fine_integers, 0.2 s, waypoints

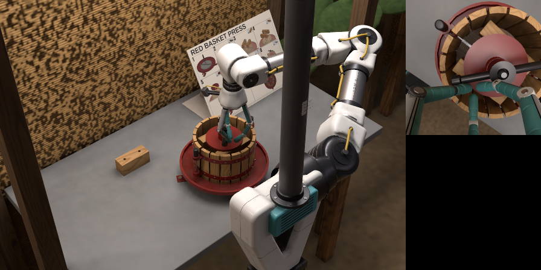R 415 -203 201, 1 -1 -100, 15 -99 1, 9, tips 0 -9 198, 10 6 200, -10 6 200. Base. Camera -600 706 1422, 59 -46 -66, -63 -78 -1
41526,-20350,20076,31252,2367,70,881,0,-904,19838,991,563,19976,-1029,612,19990,0,0,0

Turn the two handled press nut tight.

42411,-18309,20053,31319,2364,20,1013,0,-1200,19996,1003,546,19984,-973,547,19995,-10,2,-3
